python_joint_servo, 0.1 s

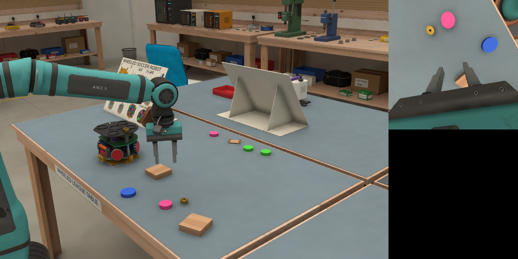R joints 12 -12 116 1 75 -73, 518 -89 114, 1 2 -100, -88 48 0, 45. Base. Camera -100 -1189 670, 52 78 -34, 82 -57 -4
arm.servo_j([0.203, -0.209, 2.031, 0.024, 1.316, -1.277])
arm.gripper.move(0.045)
base.move(0.000, 0.000, 0.000)

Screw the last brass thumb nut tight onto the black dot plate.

arm.servo_j([0.346, -0.167, 2.034, 0.005, 1.273, -1.721])
